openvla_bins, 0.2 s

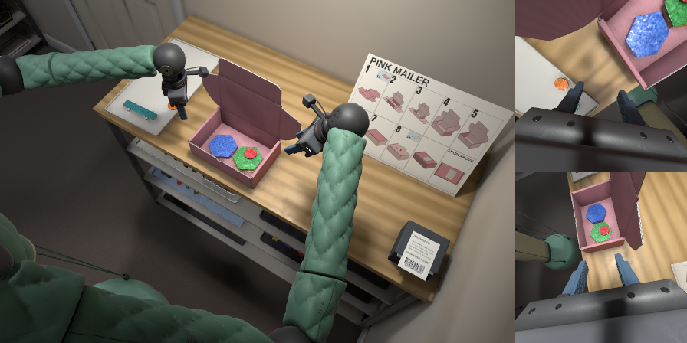R 101 -77 1033, -49 15 86, 56 -70 44, 50. L -235 -205 1227, 2 48 88, 6 87 -48, 62. Base. Camera 1095, -2 -48 -87

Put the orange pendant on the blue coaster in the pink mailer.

128 128 128 128 128 128 115 101 104 151 128 143 159 145 128 128 128
